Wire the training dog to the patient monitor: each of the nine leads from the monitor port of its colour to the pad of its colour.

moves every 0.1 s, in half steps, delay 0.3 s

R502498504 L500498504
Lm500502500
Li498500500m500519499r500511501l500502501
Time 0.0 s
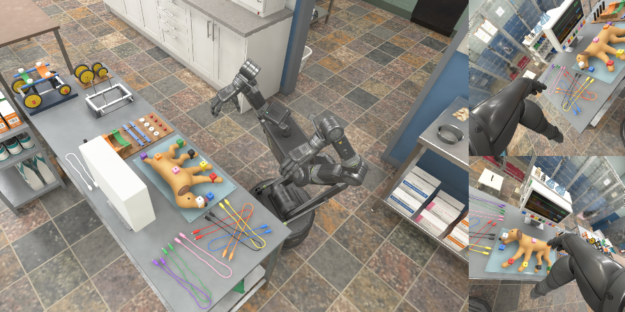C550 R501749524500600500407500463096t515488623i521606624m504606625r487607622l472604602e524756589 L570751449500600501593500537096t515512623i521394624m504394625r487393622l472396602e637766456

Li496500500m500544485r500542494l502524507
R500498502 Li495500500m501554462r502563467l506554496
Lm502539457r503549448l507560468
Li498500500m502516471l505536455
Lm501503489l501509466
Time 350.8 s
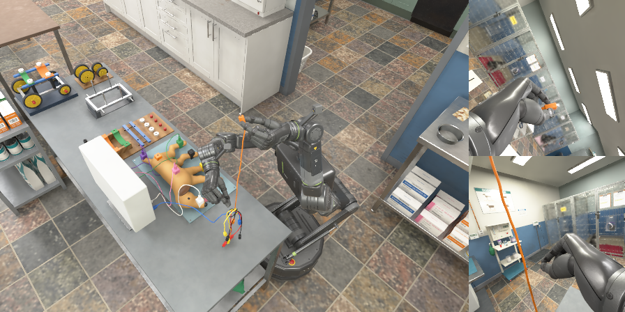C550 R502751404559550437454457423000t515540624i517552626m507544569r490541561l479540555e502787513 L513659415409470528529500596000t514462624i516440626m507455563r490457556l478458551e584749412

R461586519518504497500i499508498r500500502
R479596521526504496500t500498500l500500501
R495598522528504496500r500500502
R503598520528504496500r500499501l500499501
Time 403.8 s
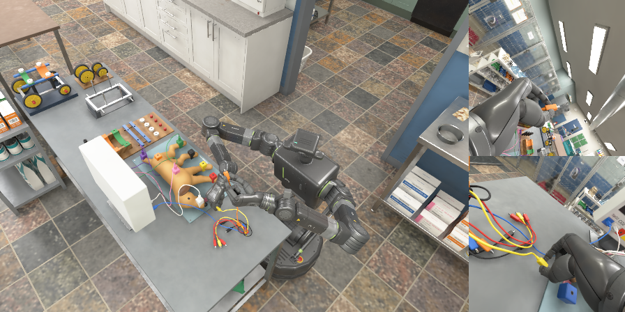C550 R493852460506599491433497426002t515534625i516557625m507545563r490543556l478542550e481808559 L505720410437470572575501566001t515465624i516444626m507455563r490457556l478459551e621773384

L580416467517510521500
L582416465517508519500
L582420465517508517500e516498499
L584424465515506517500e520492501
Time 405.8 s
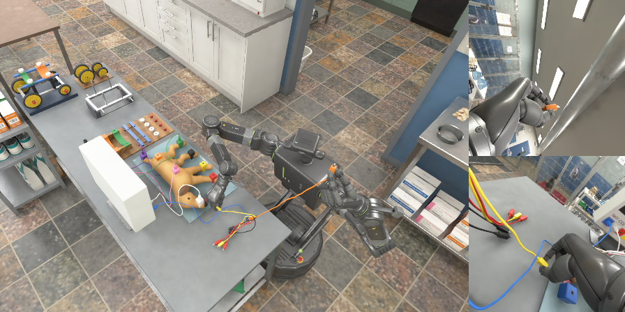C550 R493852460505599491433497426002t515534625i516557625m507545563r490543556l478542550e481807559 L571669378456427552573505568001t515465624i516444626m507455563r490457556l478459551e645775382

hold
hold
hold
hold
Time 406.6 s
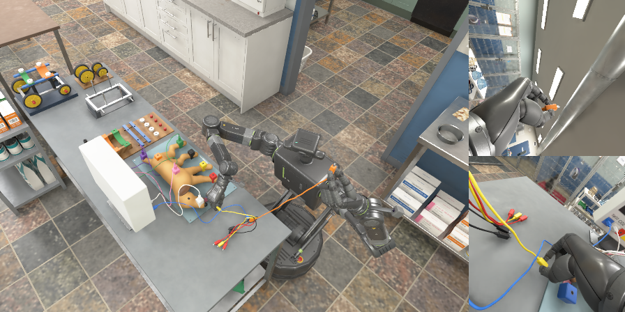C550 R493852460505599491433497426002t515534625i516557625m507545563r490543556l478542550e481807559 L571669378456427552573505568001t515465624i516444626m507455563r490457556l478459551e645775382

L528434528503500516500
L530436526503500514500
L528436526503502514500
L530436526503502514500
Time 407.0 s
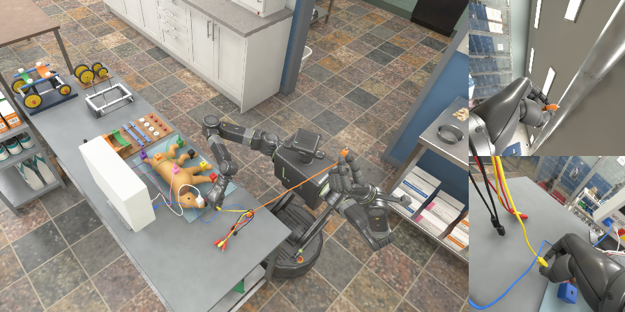C550 R493852460505599490433497426002t515534625i516557625m507545563r490543556l478542550e481807559 L577656383464423552573511568001t515465624i516444626m507455563r490457556l478459551e642769385

L528434528503502516500
L530434528503500516500
L530434528503500514500
L530438524503500514500
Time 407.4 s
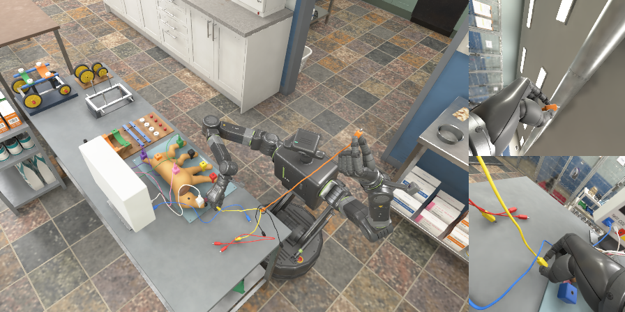C550 R493852460505599491433497426002t515534625i516557625m507545563r490543556l478542550e481807559 L583644388472419551572517567001t515465624i516444626m507455563r490457556l478459551e639761390

L519460517
hold
Lt505475489
hold
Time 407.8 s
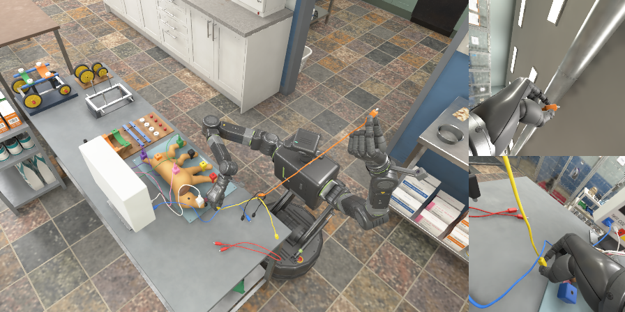C550 R493852460505599490433497426002t516534625i516557625m507545563r490543556l478542550e481807559 L588631393480415549570523567001t515465624i516444626m507455563r490457556l478459551e634753398

hold
hold
L502496504
L504494504
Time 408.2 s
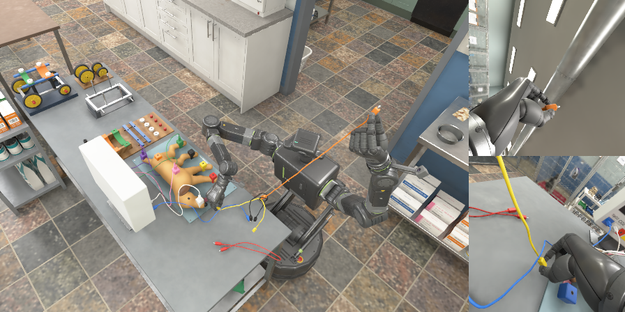C550 R493852460506599491433497426002t516534625i516557625m507545563r490543556l478542550e481807559 L588631393480415549570523567001t516465624i516443626m507455563r490457556l478459551e633752399

hold
hold
hold
Lt502476490
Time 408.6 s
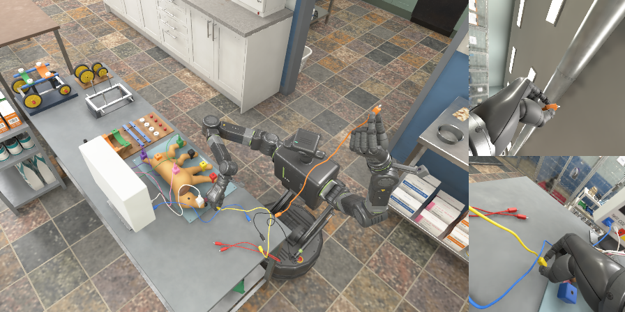C550 R493852460505599491433497426002t515534625i516557625m507545563r490543556l478542550e481807559 L589630393480415549570523567000t517465624i516443626m507455563r490457556l478459551e633752399

hold
hold
Lt501476491i505527488
hold
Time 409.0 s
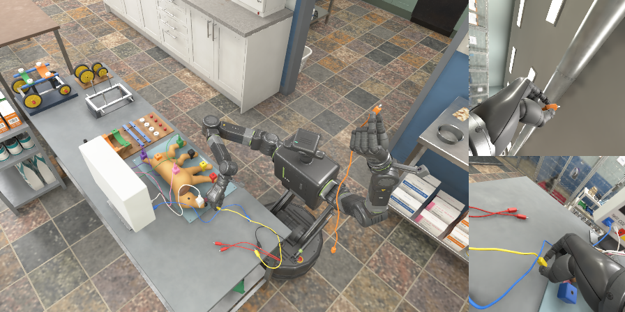C550 R493852460505599491433497426002t515534625i516557625m507545563r490543556l478542550e481807559 L589630393480415549570523567001t517465624i516443626m507455563r490457556l478459551e633752400

hold
hold
hold
hold
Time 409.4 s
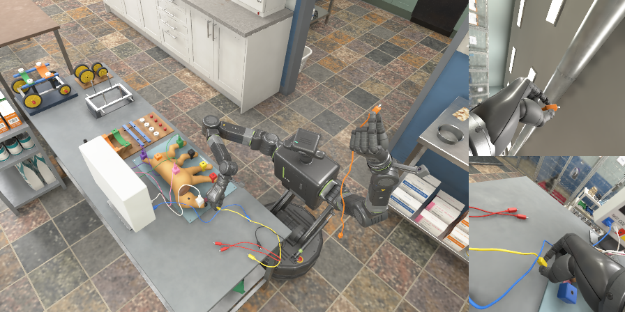C550 R493852460505599491433497426002t515534625i516557625m507545563r490543556l478542550e481807559 L589630393480415549570523567001t515465624i516444626m507455563r490457556l478459551e633752400

hold
hold
Lt504475489
hold
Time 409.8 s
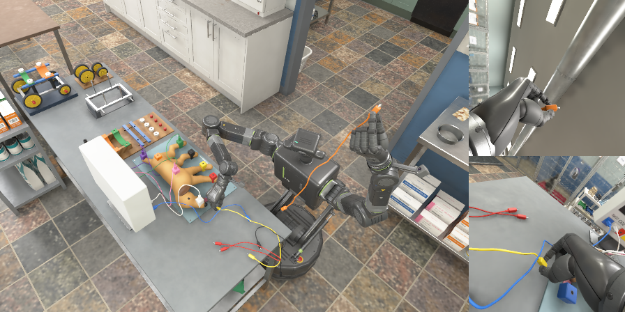C550 R493852460505599491433497426002t515534625i516557625m507545563r490543556l478542550e481807559 L589630393480415549570523567001t514466624i517444626m507455563r490457556l478459551e633752400

hold
hold
hold
hold
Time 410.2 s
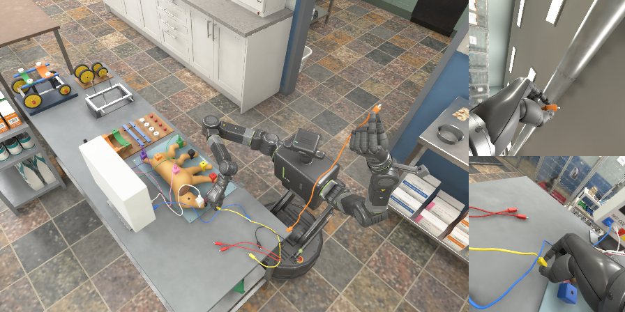C550 R493852460505599491433497426002t515534625i516557625m507545563r490543556l478542550e481807559 L589630393480415549570523567001t514465624i517444626m507455563r490457556l478459551e633752400

Rt500509497
hold
hold
hold
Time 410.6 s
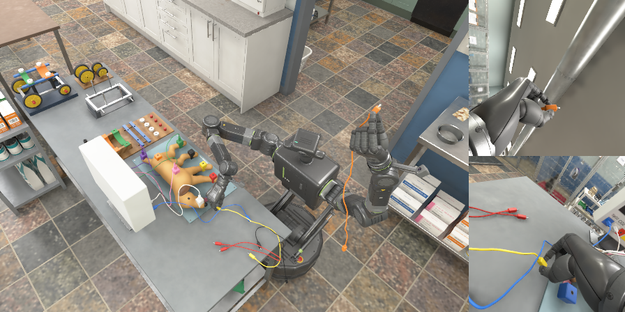C550 R493852460505599491433497426002t515534625i516557625m507545563r490543556l478542550e481807559 L589630393480415549570523567001t514465624i517444626m507455563r490457556l478459551e633752400

hold
hold
hold
hold
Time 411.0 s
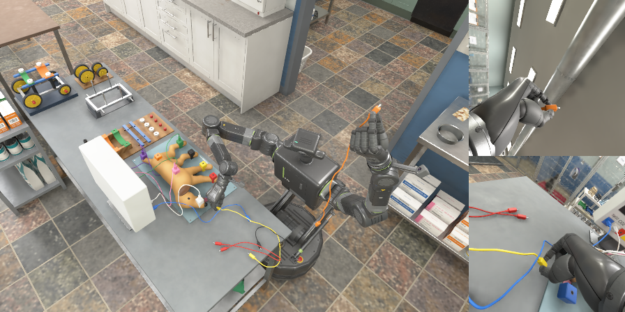C550 R493852460505599491433497426002t515534624i516557625m507545563r490543556l478542550e481807559 L589630393480415549570523567001t514465624i517444626m507455563r490457556l478459551e633752400

hold
hold
hold
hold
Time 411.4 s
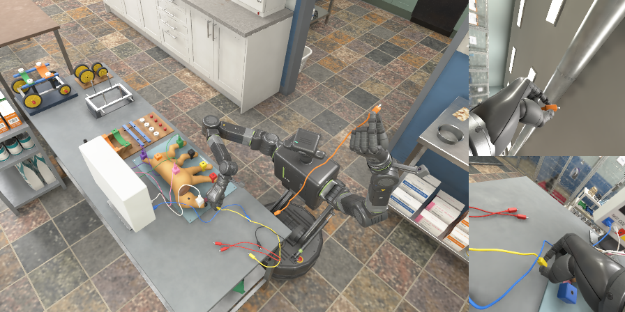C550 R493852460505599491433497426002t515534624i516557625m507545563r490543556l478542550e481807559 L589630393480415549570523567001t514465624i517444626m507455563r490457556l478459551e633752400

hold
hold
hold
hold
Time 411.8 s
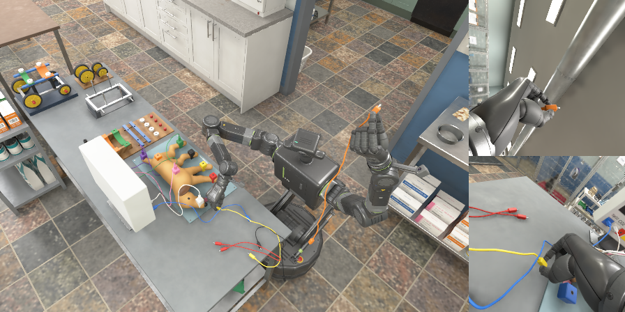C550 R493852460505599491433497426002t515534624i516557625m507545563r490543556l478542550e481807559 L589630393480415549570523567001t514465624i517444626m507455563r490457556l478459551e633752400

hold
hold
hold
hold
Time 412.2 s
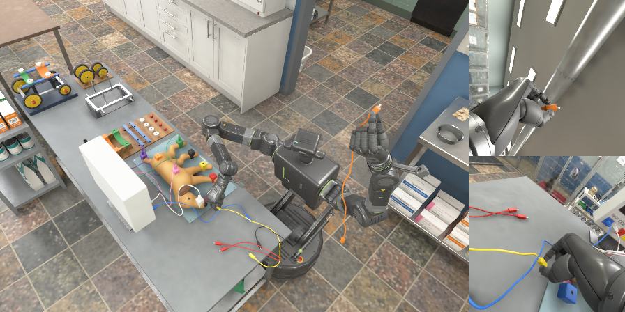C550 R493852460505599491433497426002t515534624i516557625m507545563r490543556l478542550e481807559 L589630393480415549570523567001t514465624i517444626m507455563r490457556l478459551e633752400

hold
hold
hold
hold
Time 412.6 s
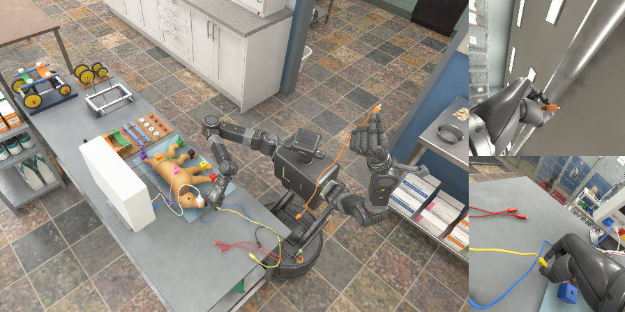C550 R493852460505599491433497426002t515534624i516557625m507545563r490543556l478542550e481807559 L589630393480415549570523567001t514465624i517444626m507455563r490457556l478459551e633752400

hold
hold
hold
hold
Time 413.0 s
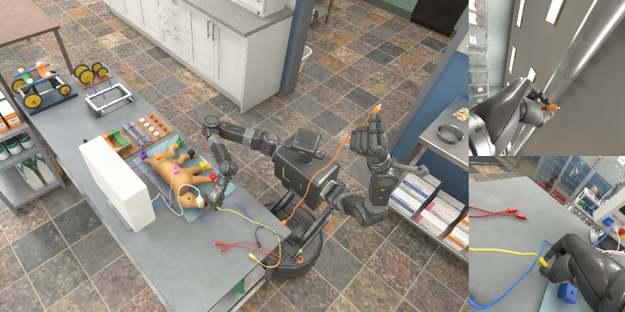C550 R493852460505599491433497426002t515534624i516557625m507545563r490543556l478542550e481807559 L589630393480415549570523567001t514465624i517444626m507455563r490457556l478459551e633752400

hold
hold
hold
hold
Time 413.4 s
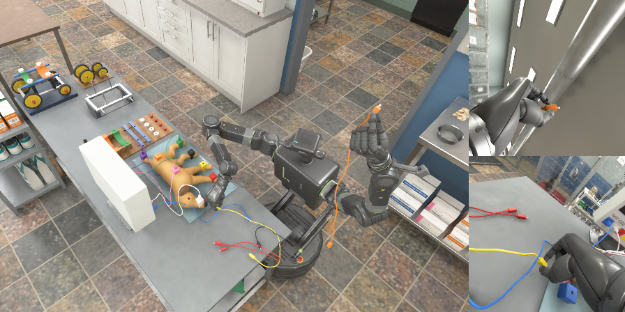C550 R493852460505599491433497426002t515534624i516557625m507545563r490543556l478542550e481807559 L589630393480415549570523567001t514465624i517444626m507455563r490457556l478459551e633752400

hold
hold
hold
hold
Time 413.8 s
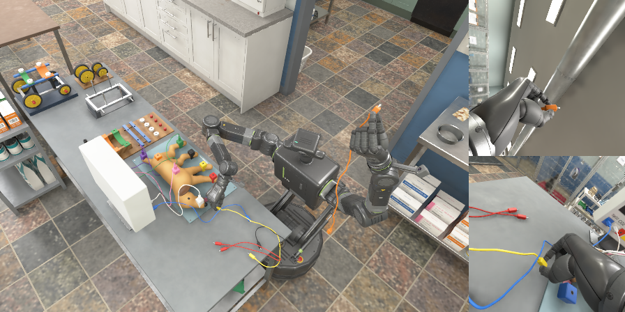C550 R493852460505599491433497426002t515534624i516557625m507545563r490543556l478542550e481807559 L589630393480415549570523567001t514465624i517444626m507455563r490457556l478459551e633752400

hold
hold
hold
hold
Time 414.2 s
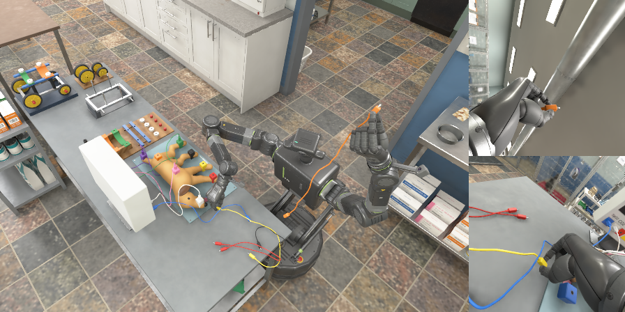C550 R493852460505599491433497426002t515534624i516557625m507545563r490543556l478542550e481807559 L589630393480415549570523567001t514465624i517444626m507455563r490457556l478459551e633752400

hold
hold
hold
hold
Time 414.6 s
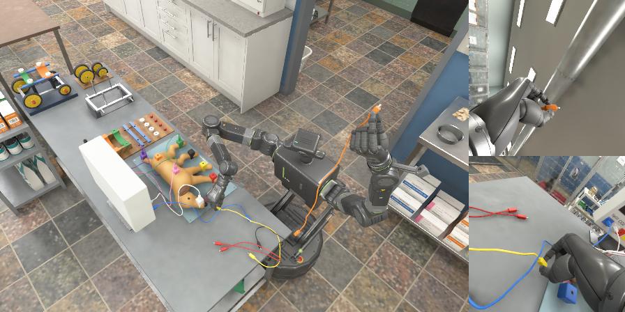C550 R493852460505599491433497426002t515534624i516557625m507545563r490543556l478542550e481807559 L589630393480415549570523567001t514465624i517444626m507455563r490457556l478459551e633752400

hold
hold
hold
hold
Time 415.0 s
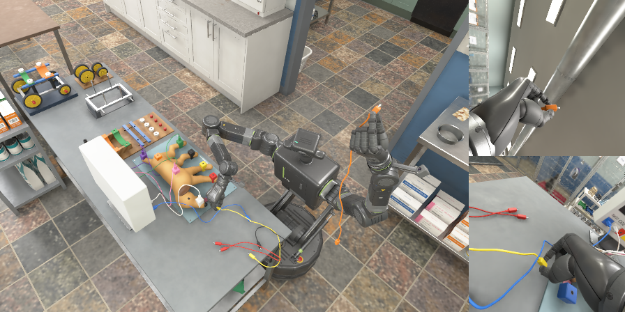C550 R493852460505599491433497426002t515534624i516557625m507545563r490543556l478542550e481807559 L589630393480415549570523567001t514465624i517444626m507455563r490457556l478459551e633752400

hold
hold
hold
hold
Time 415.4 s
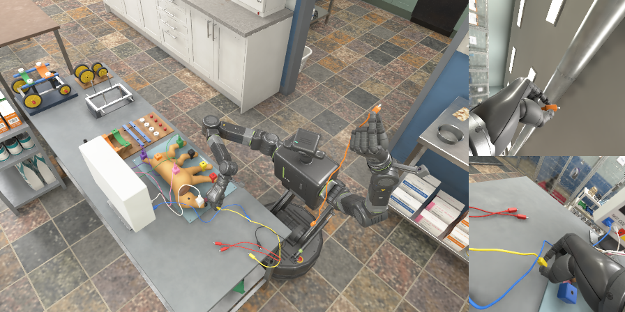C550 R493852460505599491433497426002t515534624i516557625m507545563r490543556l478542550e481807559 L589630393480415549570523567001t514465624i517444626m507455563r490457556l478459551e633752400

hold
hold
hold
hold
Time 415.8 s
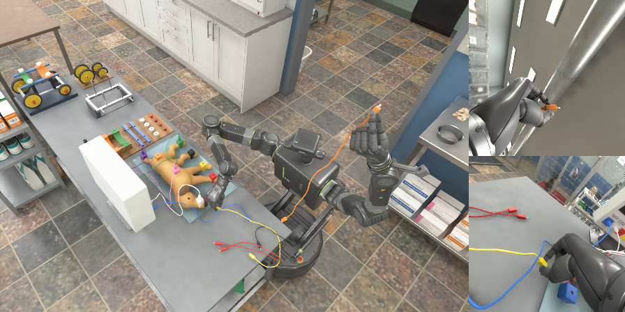C550 R493852460505599491433497426002t515534624i516557625m507545563r490543556l478542550e481807559 L589630393480415549570523567001t514465624i517444626m507455563r490457556l478459551e633752400

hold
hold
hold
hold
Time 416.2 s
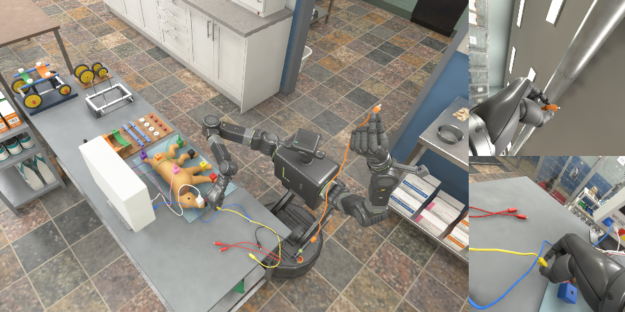C550 R493852460505599491433497426002t515534624i516557625m507545563r490543556l478542550e481807559 L589630393480415549570523567001t514465624i517444626m507455563r490457556l478459551e633752400

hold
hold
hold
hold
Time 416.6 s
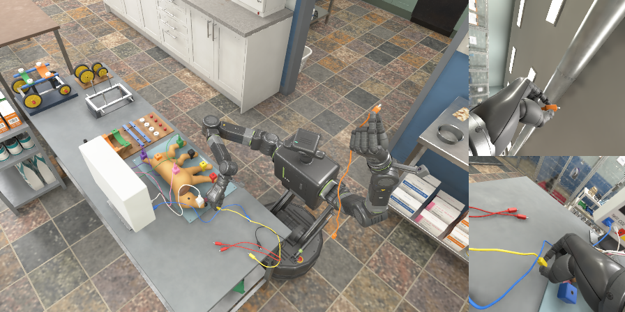C550 R493852460505599491433497426002t515534624i516557625m507545563r490543556l478542550e481807559 L589630393480415549570523567001t514465624i517444626m507455563r490457556l478459551e633752400

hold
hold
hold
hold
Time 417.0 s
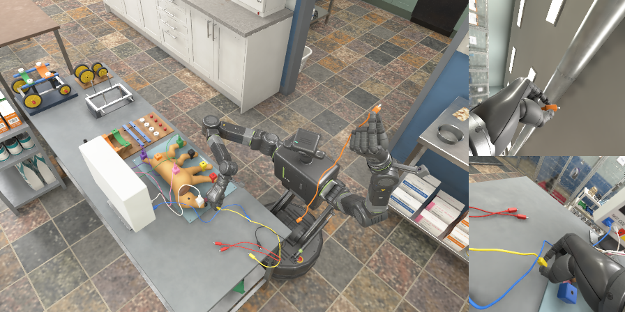C550 R493852460505599491433497426002t515534624i516557625m507545563r490543556l478542550e481807559 L589630393480415549570523567001t514465624i517444626m507455563r490457556l478459551e633752400

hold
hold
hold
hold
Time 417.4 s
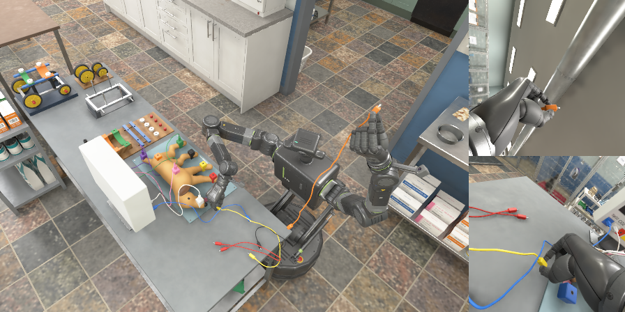C550 R493852460505599491433497426002t515534624i516557625m507545563r490543556l478542550e481807559 L589630393480415549570523567001t514465624i517444626m507455563r490457556l478459551e633752400

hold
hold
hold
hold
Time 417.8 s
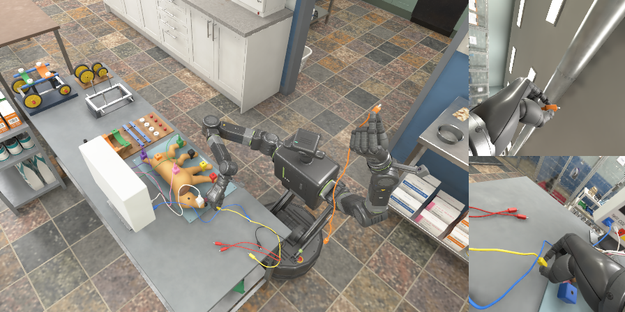C550 R493852460505599491433497426002t515534624i516557625m507545563r490543556l478542550e481807559 L589630393480415549570523567001t514465624i517444626m507455563r490457556l478459551e633752400

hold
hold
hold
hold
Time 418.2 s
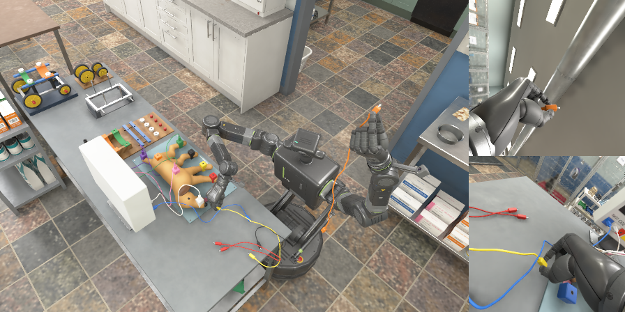C550 R493852460505599491433497426002t515534624i516557625m507545563r490543556l478542550e481807559 L589630393480415549570523567001t514465624i517444626m507455563r490457556l478459551e633752400

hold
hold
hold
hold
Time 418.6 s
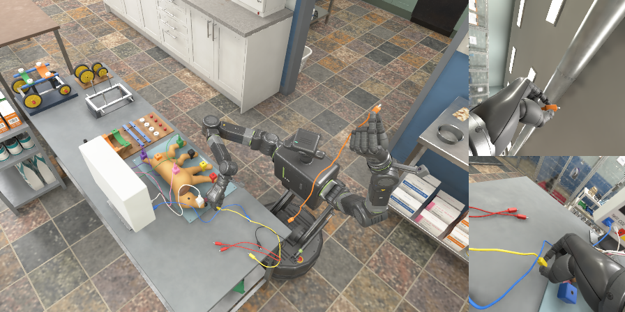C550 R493852460505599491433497426002t515534624i516557625m507545563r490543556l478542550e481807559 L589630393480415549570523567001t514465624i517444626m507455563r490457556l478459551e633752400

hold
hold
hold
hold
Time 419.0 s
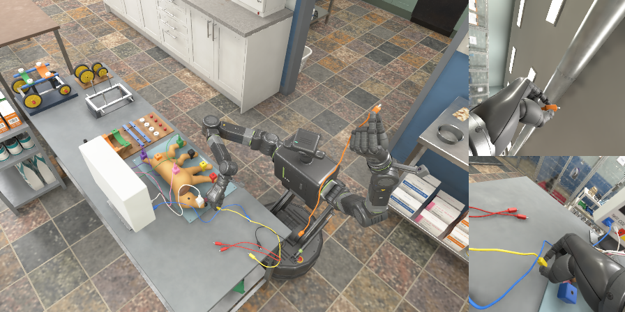C550 R493852460505599491433497426002t515534624i516557625m507545563r490543556l478542550e481807559 L589630393480415549570523567001t514465624i517444626m507455563r490457556l478459551e633752400

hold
Rt502509497
hold
hold
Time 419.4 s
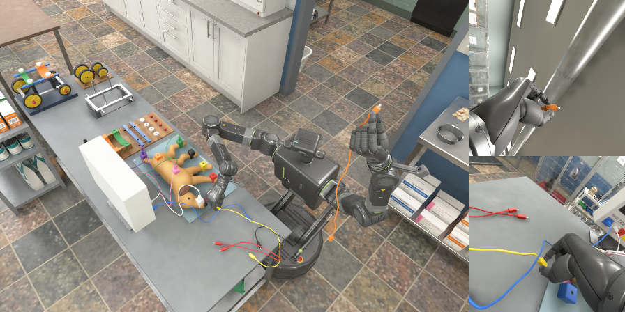C550 R493852460505599491433497426002t515534624i516557625m507545563r490543556l478542550e481807559 L589630393480415549570523567001t514465624i517444626m507455563r490457556l478459551e633752400

hold
hold
hold
hold
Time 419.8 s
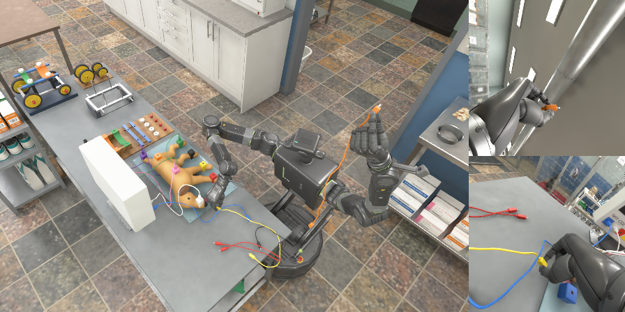C550 R493852460505599491433497426002t516534624i516557625m507545563r490543556l478542550e481807559 L589630393480415549570523567001t514465624i517444626m507455563r490457556l478459551e633752400

hold
hold
hold
hold
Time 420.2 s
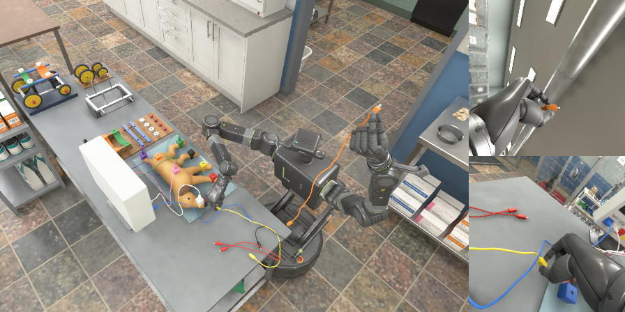C550 R493852460505599491433497426002t516534624i516557625m507545563r490543556l478542550e481807559 L589630393480415549570523567001t514465624i517444626m507455563r490457556l478459551e633752400

hold
hold
hold
hold
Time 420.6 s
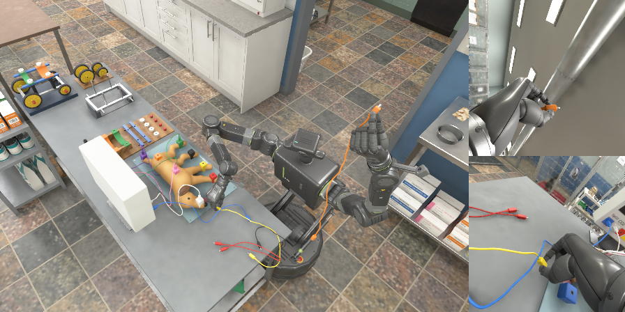C550 R493852460505599491433497426002t516534624i516557625m507545563r490543556l478542550e481807559 L589630393480415549570523567001t514465624i517444626m507455563r490457556l478459551e633752400

hold
Rt500508498
hold
hold
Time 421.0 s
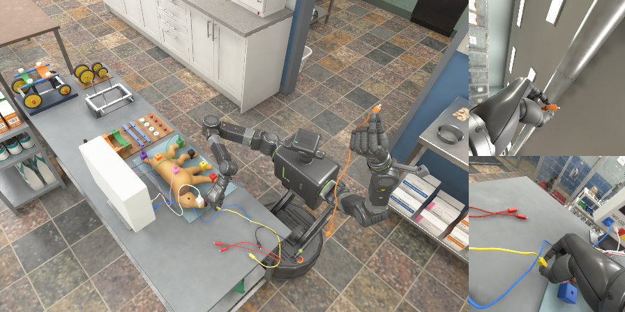C550 R493852460505599491433497426002t516534624i516557625m507545563r490543556l478542550e481807559 L589630393480415549570523567001t514465624i517444626m507455563r490457556l478459551e633752400

hold
hold
hold
hold
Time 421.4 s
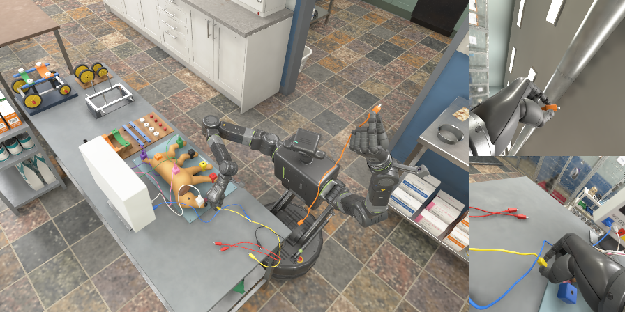C550 R493852460505599491433497426002t515533624i516557625m507545563r490543556l478542550e481807559 L589630393480415549570523567001t514465624i517444626m507455563r490457556l478459551e633752400

hold
hold
hold
hold
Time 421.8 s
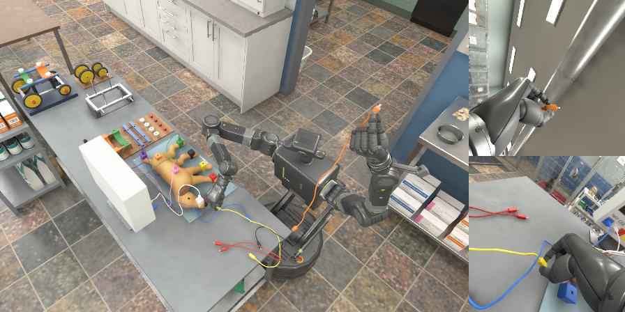C550 R493852460505599491433497426002t515533624i516557625m507545563r490543556l478542550e481807559 L589630393480415549570523567001t514465624i517444626m507455563r490457556l478459551e633752400

hold
hold
hold
hold
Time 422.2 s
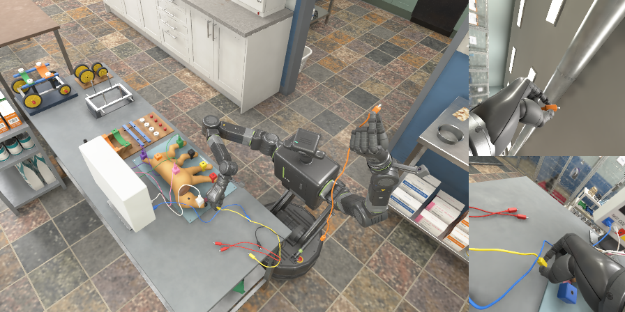C550 R493852460505599491433497426002t515533624i516557625m507545563r490543556l478542550e481807559 L589630393480415549570523567001t514465624i517444626m507455563r490457556l478459551e633752400

hold
R504508498508500507500
R506518496517500517500
R508522493523500521500
